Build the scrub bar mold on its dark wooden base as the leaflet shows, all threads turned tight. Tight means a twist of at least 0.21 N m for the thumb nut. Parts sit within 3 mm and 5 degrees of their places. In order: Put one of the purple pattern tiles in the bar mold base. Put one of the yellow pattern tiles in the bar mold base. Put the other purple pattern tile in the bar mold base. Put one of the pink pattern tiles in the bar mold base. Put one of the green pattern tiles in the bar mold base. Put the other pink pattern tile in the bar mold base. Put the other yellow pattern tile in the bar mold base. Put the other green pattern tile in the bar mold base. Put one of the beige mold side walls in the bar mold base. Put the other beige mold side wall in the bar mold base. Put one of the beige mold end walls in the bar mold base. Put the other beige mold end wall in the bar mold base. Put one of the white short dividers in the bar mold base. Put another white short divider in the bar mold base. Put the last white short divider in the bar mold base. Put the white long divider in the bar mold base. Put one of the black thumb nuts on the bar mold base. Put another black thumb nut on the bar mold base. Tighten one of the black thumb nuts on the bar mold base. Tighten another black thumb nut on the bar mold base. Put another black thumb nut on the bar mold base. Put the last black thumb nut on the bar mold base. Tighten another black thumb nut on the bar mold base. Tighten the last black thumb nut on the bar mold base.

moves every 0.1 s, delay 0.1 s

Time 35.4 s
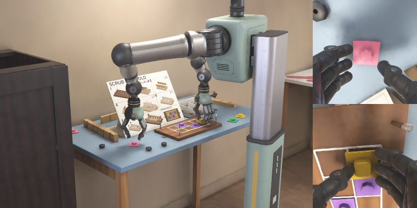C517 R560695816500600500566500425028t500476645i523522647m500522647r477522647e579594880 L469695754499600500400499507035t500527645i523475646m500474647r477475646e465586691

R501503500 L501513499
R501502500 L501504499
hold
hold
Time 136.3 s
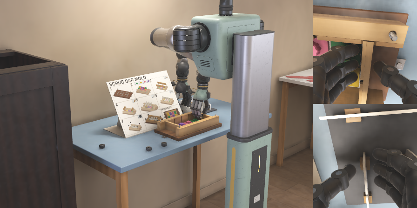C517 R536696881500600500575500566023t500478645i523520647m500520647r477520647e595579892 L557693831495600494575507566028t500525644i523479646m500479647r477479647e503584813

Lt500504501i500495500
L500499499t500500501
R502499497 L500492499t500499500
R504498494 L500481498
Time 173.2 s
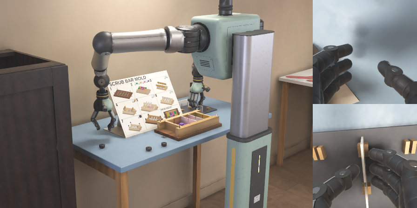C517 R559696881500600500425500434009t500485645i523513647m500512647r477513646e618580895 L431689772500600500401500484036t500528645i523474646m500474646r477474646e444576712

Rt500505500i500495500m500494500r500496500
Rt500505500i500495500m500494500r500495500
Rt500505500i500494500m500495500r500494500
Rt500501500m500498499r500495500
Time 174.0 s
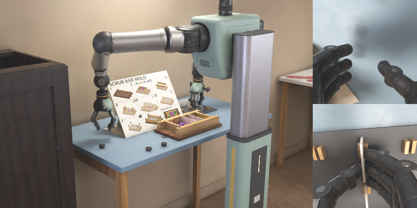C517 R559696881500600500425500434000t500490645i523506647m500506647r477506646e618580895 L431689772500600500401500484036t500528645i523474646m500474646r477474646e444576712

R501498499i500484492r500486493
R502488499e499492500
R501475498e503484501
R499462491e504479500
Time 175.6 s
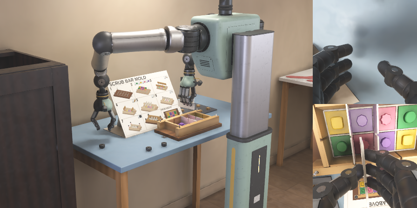C517 R538673814498599490425491435000t500492644i523506646m500506647r477506646e572575882 L431689772500600500401500484036t500528645i523474646m500474646r477474646e444576712

R485506444e455512466
R490511461e469514473
R496514479499500500500e485514485
R500510492e495507495
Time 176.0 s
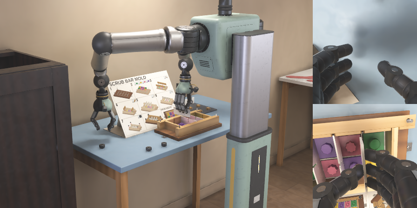C517 R533677797497599488424490435000t500492644i523506646m500506647r477506646e558579871 L431689772500600500401500484036t500528645i523474646m500474646r477474646e444576712

Re500504500
hold
hold
R501502500499500501500
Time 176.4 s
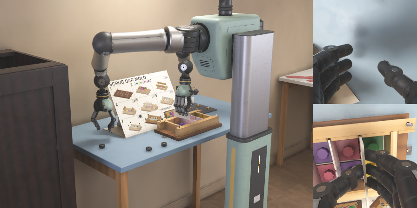C517 R533679796498599487424490435000t500492644i523506646m500506647r477506646e557582870 L431689772500600500401500484036t500528645i523474646m500474646r477474646e444576712

R502505500
R502505501
R502503500t500528482i500483491m500481490
R502504500
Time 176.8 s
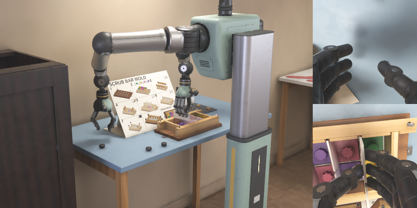C517 R533681796497599486424489436000t500492644i523506646m500506647r477506646e557583870 L431689772500600500401500484036t500528645i523474646m500474646r477474646e444576712

R501505500
R500505501
R500505502
R500505502
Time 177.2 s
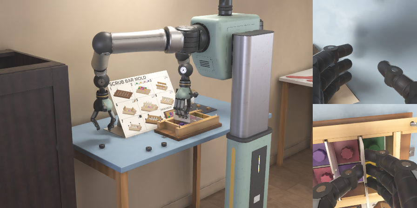C517 R533683796497599486424489436000t500492644i523506646m500506647r477506646e558585870 L431689772500600500401500484036t500528645i523474646m500474646r477474646e444576712

R501505500501500501500
R502505499503500503500
R502505498503500504500
R502503499502500502500
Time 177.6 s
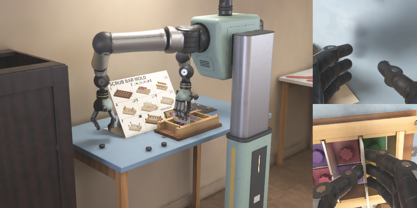C517 R533686796494599489425488435000t500492644i523506646m500506647r477506646e556587869 L431689772500600500401500484036t500528645i523474646m500474646r477474646e444576712

hold
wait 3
R502499500
R503500500
hold
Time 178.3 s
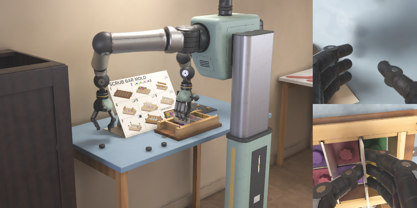C517 R533686796494599490425489435000t500492644i523506646m500506647r477506646e556587869 L431689772500600500401500484036t500528645i523474646m500474646r477474646e444576712

hold
hold
R502506500501500501500
R502513499502500502500
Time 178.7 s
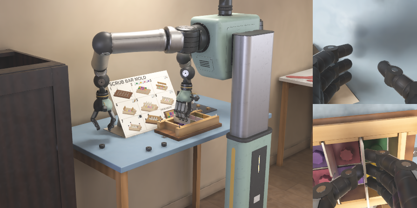C517 R533687796493599490425488435000t500492644i523506646m500506647r477506646e556588868 L431689772500600500401500484036t500528645i523474646m500474646r477474646e444576712

R502514499
R502510500e498503496
R502507500e499502497
R501505500
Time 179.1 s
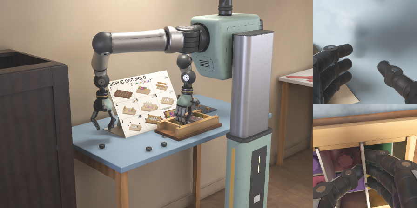C517 R533692796492599492425489435000t500492644i523506646m500506647r477506646e555590867 L431689772500600500401500484036t500528645i523474646m500474646r477474646e444576712

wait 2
Rt500521488i500487493m500485493r500490495
Rt500508497i500495498m500495498r500496499
Rt500499500i500501500m500501500r500501500
hold
Ri500501500
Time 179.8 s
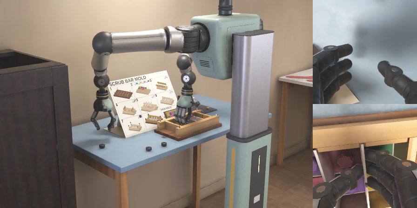C517 R533693796492599492425488435000t500490644i523508647m500508647r477508646e555591867 L431689772500600500401500484036t500528645i523474646m500474646r477474646e444576712

Rt500500499m500501500r500501500
Rt500497500i500503500m500503500r500503500
Rt500492500i500509499m500509499r500507500
Rt500490500r500507500
Rt500494500i500506500
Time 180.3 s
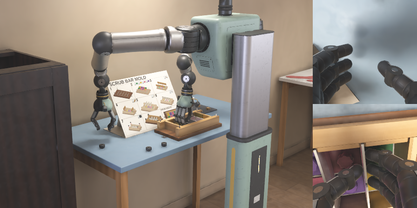C517 R533693796492599492425488435006t500487644i523511646m500511647r477511646e555591867 L431689772500600500401500484036t500528645i523474646m500474646r477474646e444576712

Rt500498500
Rt500500501
R502498500
R502488500
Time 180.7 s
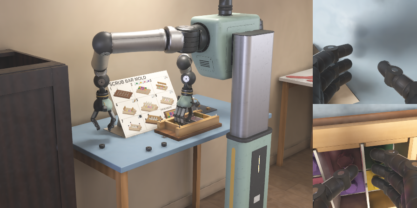C517 R533693796492599492425488435017t500481645i523516646m500517646r477516646e555591867 L431689772500600500401500484036t500528645i523474646m500474646r477474646e444576712

R501477502501499500500
R503468510501496500500
R505465522500492500500
R508472540500488499500
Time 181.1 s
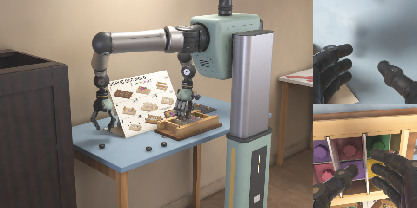C517 R534681800492599492429489430017t500482645i523516646m500517646r477516646e559581872 L431689772500600500401500484036t500528645i523474646m500474646r477474646e444576712

R510482554501484499500
R510491560502481499500e547477534
R510495561502479499500e547481528
R510498561502477499500e546485523
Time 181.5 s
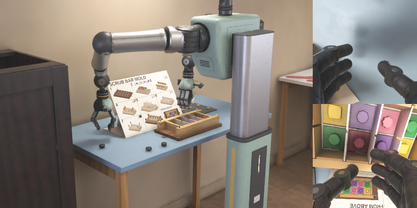C517 R538676822495600492447491416017t500482645i523516646m500517646r477516646e573574883 L431689773500600500401500484036t500528645i523474646m500474646r477474646e444576712

R511499561502476499500e545487519
R510499561502475500500e539488513
R510499561502474500500
R511499562503473500500
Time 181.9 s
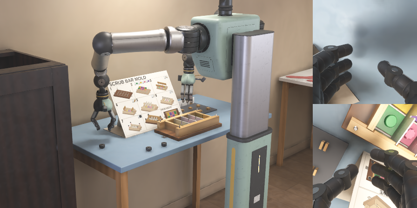C517 R542675848499600493480493402017t500482645i523516646m500517646r477516646e593568891 L431689772500600500401500484036t500528645i523474646m500474646r477474646e444576711

R511500561503474500500
R510499561503474500500
R510500560503474500500
R510499561502475501500e519500502
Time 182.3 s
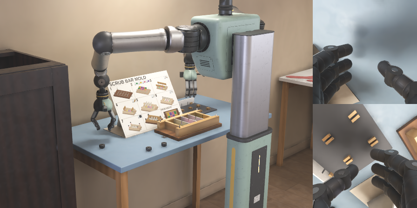C517 R548676878501600497523496403017t500482645i523516646m500517646r477516646e609563894 L431689772500600500401500484036t500528645i523474646m500474646r477474646e444576712

R511499561502476501500e518502502
R511500562502478501500e514508502
R511501561502480501500e509510502
R511504557502483501500e501507501
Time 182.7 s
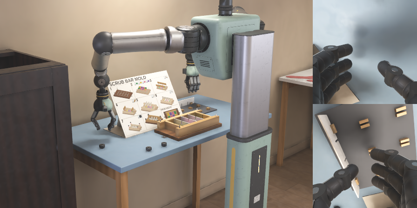C517 R552676902500600498550498414017t500482645i523516646m500517646r477516646e615565894 L431689772500600500401500484036t500528645i523474646m500474646r477474646e444576711

R509507552502486501500e494507500
R506512535502491500500e494514501
R503515517501496500500
R502509506
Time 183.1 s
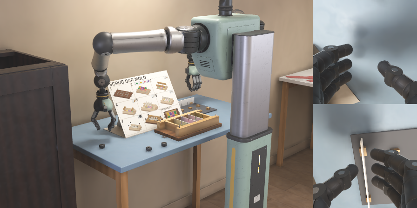C517 R555681921500600499565500424017t500482645i523516646m500517646r477516646e614570895 L431689773500600500401500484036t500528645i523474646m500474646r477474646e444576711

R502503501
hold
hold
hold
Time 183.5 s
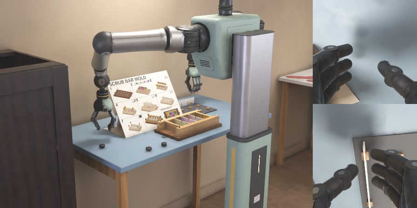C517 R556682922500600500565500424017t500482645i523516646m500517646r477516646e614571895 L431689772500600500401500484036t500528645i523474646m500474646r477474646e444576711

hold
R500499499
R500499498
hold
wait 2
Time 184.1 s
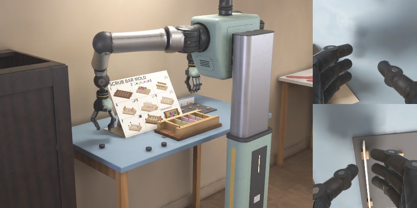C517 R555682921500600500565500424017t500482645i523516646m500517646r477516646e614571895 L431689772500600500401500484036t500528645i523474646m500474646r477474646e444576712

R494505494500499500500
R488512489
R489519489500499500500
R492523492
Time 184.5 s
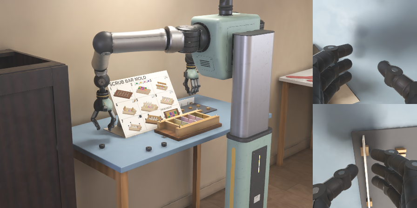C517 R551687918500600500566500425017t500482645i523516646m500517646r477516646e610574894 L431689772500600500401500484036t500528645i523474646m500474646r477474646e444576712

R497522495
R500517498
R501509500
hold
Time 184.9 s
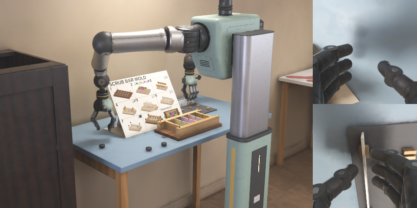C517 R550694917500600500566500425017t500482645i523516646m500517646r477516646e607578894 L431689772500600500401500484036t500528645i523474646m500474646r477474646e444576712

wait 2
Rt500504499i500497500m500497500r500497500
Rt500506499i500496500m500496500r500496500
Rt500505500i500496500m500496500r500496500
Rt500504500i500496500m500496500r500496500
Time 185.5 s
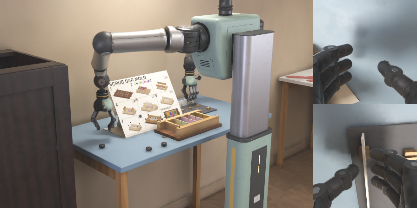C517 R550694917500600500566500425011t500485645i523514646m500514646r477513646e607579894 L431689772500600500401500484036t500528645i523474646m500474646r477474646e444576711

Rt500504500i500496500m500496500r500496500
Rt500505500i500496500m500496500r500496500
Ri500495500m500496500r500495500
Rt500504500i500495500m500496500r500495500
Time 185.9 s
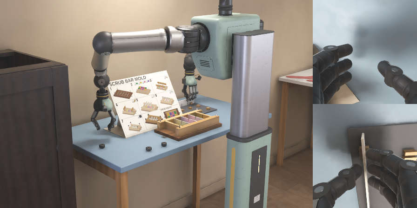C517 R550694917500600500566500425003t500489645i523510646m500510646r477510646e607579894 L431689772500600500401500484036t500528645i523474646m500474646r477474646e444576712

Rt500499500i500498500m500495500r500499500
Rt500505498i500497499m500498499r500497499
Rt500518491i500492496m500493496r500491496
Rt500528483i500486493m500488493r500486493
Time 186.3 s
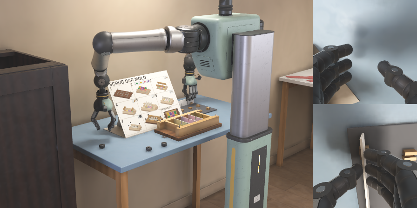C517 R550694917500600500566500425000t500489645i523508647m500507647r477507647e607578894 L431689772500600500401500484036t500528645i523474646m500474646r477474646e444576712

R501493499t500530481i500484492m500485493r500484492
R501481499m500485493r500483492
R504468495t500528482i500483492
R508458485
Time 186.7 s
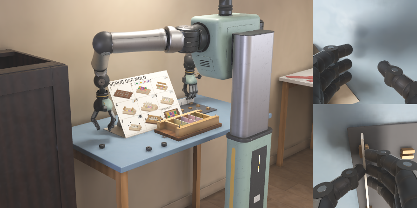C517 R550689917500600500566500425000t500493644i523507646m500507646r477507646e610574894 L431689772500600500401500484036t500528645i523474646m500474646r477474646e444576712

R515458472499500499500r500483491
R523468458e527480499
R528481448499500499500
R529492443498500499500
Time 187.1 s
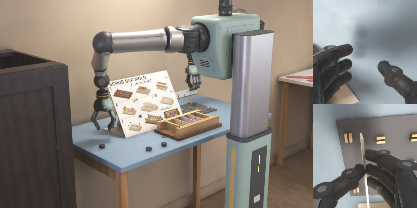C517 R556675906500600500566500425000t500493644i523507646m500507646r477507646e620567894 L431689772500600500401500484036t500528645i523474646m500474646r477474646e444577711

R526498440
R520500439498500499500
R512500437498500498500e490502501
R504500437498500498500e475500502
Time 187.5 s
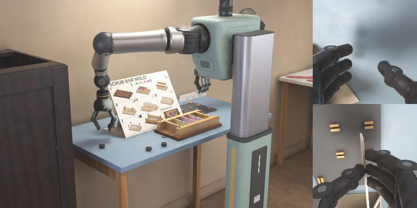C517 R566673877501600498566497425000t500493644i523507646m500507646r477507646e628567894 L431689772500600500401500484036t500528645i523474646m500474646r477474646e444577711

R497501436e463500502
R491500436498500499500
R486500436498500499500
R482500438498500499500
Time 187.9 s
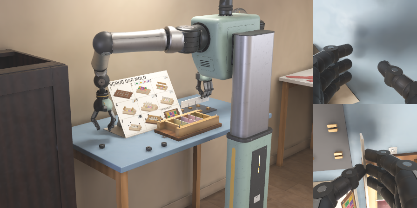C517 R563673849504600496566495425000t500493644i523507646m500507646r477507646e607568894 L431689772500600500401500484036t500528645i523474646m500474646r477474646e444576712

R481502440498500499500
R481504441e433511478
R485508453e447511479
R491514469499501500500
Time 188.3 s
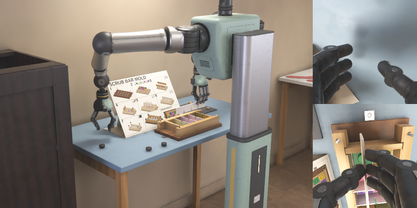C517 R555674827505600495566493425000t500493644i523507646m500507646r477507646e585572888 L431689772500600500401500484036t500528645i523474646m500474646r477474646e444576712

R497513486
R501507496
hold
hold
